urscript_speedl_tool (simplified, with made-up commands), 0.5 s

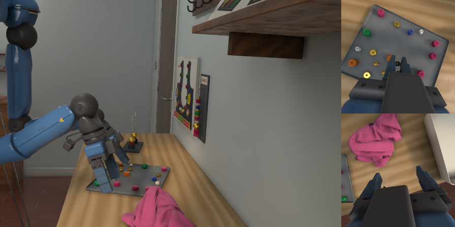R -152 351 888, 34 94 -1, -3 0 -100, 94. L -171 434 1346, 57 82 5, 10 -1 -100, 16. Camera 515, 1 16 99, 100 -5 0

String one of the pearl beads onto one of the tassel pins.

right: speedl(in_tool([0.000, 0.000, 0.000, 0.00, 0.00, 0.00]), a=5)
right: rq_move(0)
left: speedl(in_tool([0.068, -0.223, -0.073, 0.06, 0.01, -0.08]), a=5)
left: rq_move(254)
